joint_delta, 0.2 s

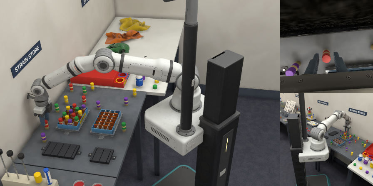R joints -47 70 48 -1 57 11, 575 543 53, 7 4 -100, 59 -81 1, 37. Torso joints 532. Base. Camera -846 1051 1190, 63 -52 -57, -66 -75 -4

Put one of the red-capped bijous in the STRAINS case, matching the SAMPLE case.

R500504498500498500500 B500500500
